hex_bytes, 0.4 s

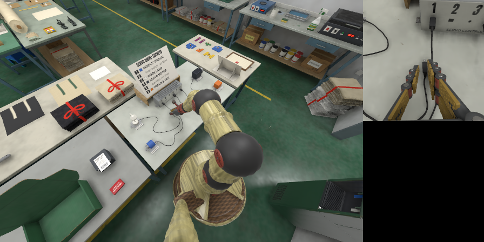R -87 948 622, -47 81 35, 59 -1 81, 20. Base. Camera 992, 0 87 49, 100 0 0

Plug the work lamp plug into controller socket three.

79481089C800800800D92800800800
